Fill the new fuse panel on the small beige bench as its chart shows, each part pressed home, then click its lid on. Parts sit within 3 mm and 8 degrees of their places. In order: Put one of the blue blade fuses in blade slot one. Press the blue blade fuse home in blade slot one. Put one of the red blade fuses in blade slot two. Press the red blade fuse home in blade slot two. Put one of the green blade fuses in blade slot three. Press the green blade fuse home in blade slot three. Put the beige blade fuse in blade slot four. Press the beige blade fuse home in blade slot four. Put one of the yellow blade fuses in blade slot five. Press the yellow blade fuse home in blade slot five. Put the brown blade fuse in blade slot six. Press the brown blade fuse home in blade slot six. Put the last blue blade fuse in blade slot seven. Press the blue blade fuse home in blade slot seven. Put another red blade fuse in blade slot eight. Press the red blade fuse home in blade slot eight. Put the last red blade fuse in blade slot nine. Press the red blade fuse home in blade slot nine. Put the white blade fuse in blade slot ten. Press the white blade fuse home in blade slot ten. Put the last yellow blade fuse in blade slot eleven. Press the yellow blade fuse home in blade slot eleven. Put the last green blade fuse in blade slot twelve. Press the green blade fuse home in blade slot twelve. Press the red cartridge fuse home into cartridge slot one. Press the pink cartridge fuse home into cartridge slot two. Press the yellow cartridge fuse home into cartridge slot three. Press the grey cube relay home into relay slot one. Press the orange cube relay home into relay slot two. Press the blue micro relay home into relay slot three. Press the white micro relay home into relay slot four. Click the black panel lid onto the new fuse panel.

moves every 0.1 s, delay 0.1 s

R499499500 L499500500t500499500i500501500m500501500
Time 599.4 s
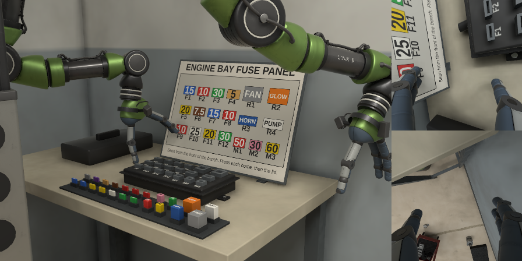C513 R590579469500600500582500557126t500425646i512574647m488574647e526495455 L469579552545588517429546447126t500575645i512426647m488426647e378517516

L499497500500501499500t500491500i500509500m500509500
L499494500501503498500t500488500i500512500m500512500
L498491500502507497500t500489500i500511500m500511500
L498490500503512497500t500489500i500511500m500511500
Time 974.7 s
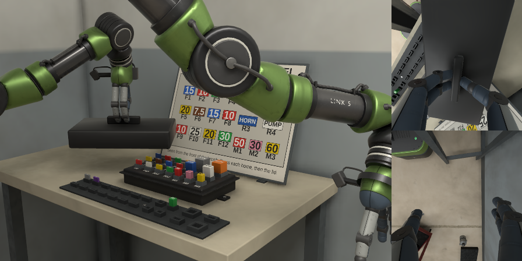C513 R577593418500600500565500576126t500425646i512574647m488574647e509511409 L454556533499600495513505599009t500513642i512486645m488486645e384532477

L540499466500522499500
L540499466500521500500
L540499466500521500500t500473485i500525487
L540499467500520500500
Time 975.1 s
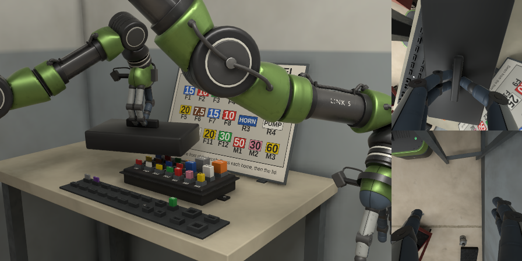C513 R577593418500600500565500576126t500425646i512574647m488574647e509511409 L468556522497600496537505593009t500513642i512486645m488486645e390531475

L540499467499519499500
L538501469499518499500
L534503471499516499500
L525511478500511499500
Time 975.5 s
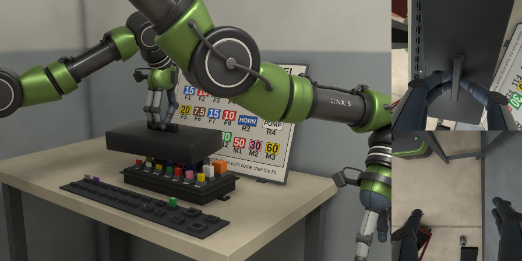C513 R577594418500600500565500576126t500425646i512574647m488574647e509511409 L482556511496600496557505582009t500513642i512486645m488487645e397529474

L517518485
L508522492
L502520497
L499515499
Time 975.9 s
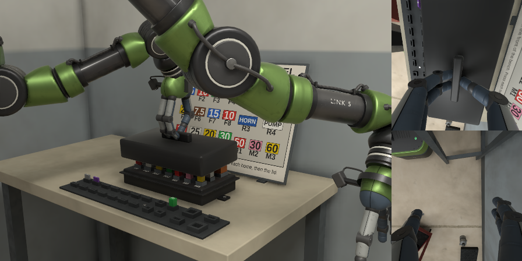C513 R577594418500600500565500576126t500425646i512574647m488574647e509511409 L488562506497600497563505578009t500513642i512486645m488487645e398529473

L498510500
L498505500
hold
hold
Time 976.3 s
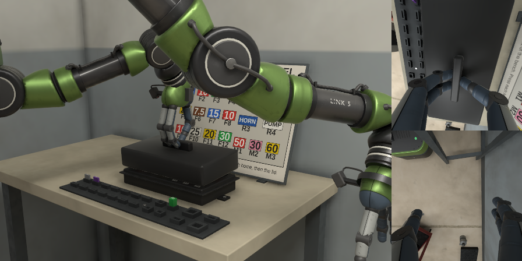C513 R577593418500600500565500576126t500425646i512574647m488574647e509511409 L488566506497600497563505578009t500513642i512486645m488487645e397529473

hold
hold
L499501500498500502500
L499502500496500503500t500474486i500526487
L500504501
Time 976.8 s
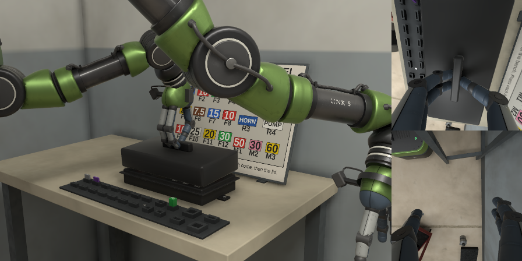C513 R577593418500600500565500576126t500425646i512574647m488574647e509511409 L488566506495600495562507578009t500513642i512486645m488487645e398528473

L499505501
L499505500
L498506500
L498507499
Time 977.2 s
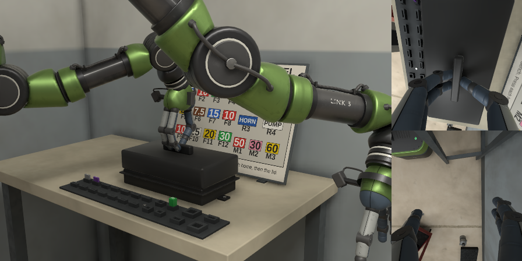C513 R577593418500600500565500576126t500425646i512574647m488574647e509511409 L488568506494600493562509578009t500513642i512487645m488487645e399528474

L497510499
L497515499
L497519498
L496524498t500472483i500524488m500525488
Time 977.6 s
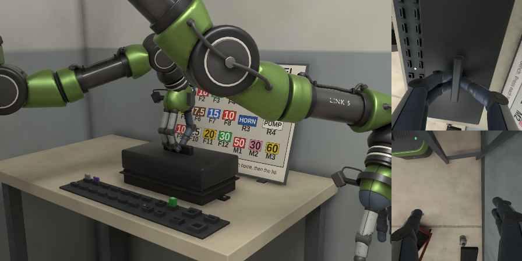C513 R577593417500600500565500576126t500425646i512574647m488574647e509511409 L489568506495600494562508578009t500513642i512487645m488487645e399528474

L495527497
L494527497499500502500
hold
Lt500474486i500525489
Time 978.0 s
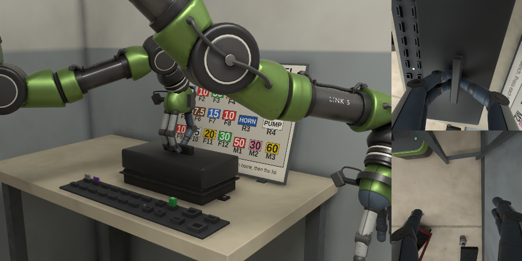C513 R576593418500600500565500576126t500425646i512574647m488574647e509510410 L489570507496600494562508578009t500511640i512486644m488486644e399528474

hold
hold
L495514497
L495505498
L496501499
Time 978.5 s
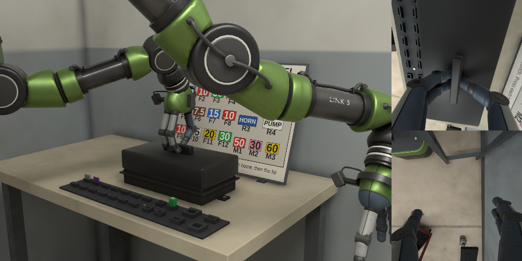C513 R577593418500600500565500576126t500425646i512574647m488574647e509510410 L489569507495600493562509578009t500511640i512485644m488486645e399528474

L497499499
L497497499
L497496498
hold
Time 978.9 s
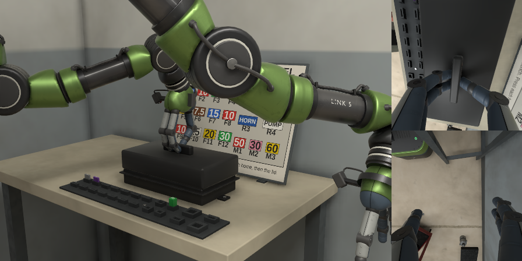C513 R577594418500600500565500576126t500425646i512574647m488574647e509511409 L488569506494600493562510578009t500512641i512485645m488486646e399528474

L498497499
hold
hold
L498498500
L498497500
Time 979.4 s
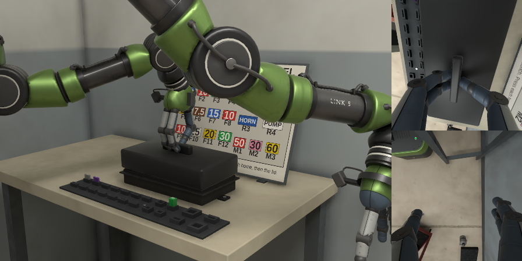C513 R577593418500600500565500576126t500425646i512574647m488574647e509511409 L488568506494600493562509578009t500511641i512485645m488485646e399528474

L498496500
hold
L499500500
L499504500
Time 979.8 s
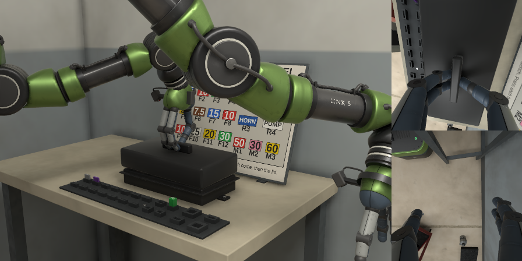C513 R577593418500600500565500576126t500425646i512574647m488574647e509511409 L488568506494600493562509578009t500511641i512485645m488485646e399528474

L499508500
L498511500
L498514499
L497516498
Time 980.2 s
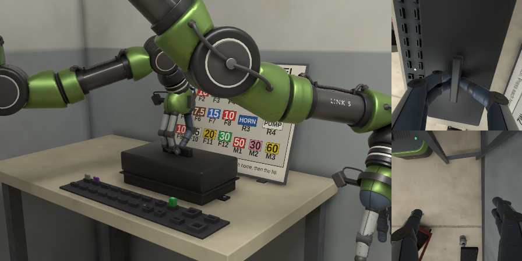C513 R577593418500600500565500576126t500425646i512574647m488574647e509511409 L488571506494600493562509578009t500511641i512485645m488485646e398528474

L496519497
L496524497
hold
L496523497
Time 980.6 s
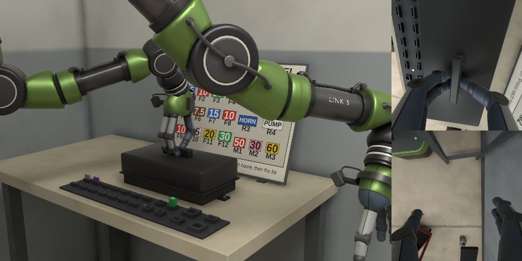C513 R576593418500600500565500576126t500425646i512574647m488574647e509510410 L488571506495600493563508578009t500511640i512485645m488485645e398528474

hold
hold
L497513497
L497505498
L498501498
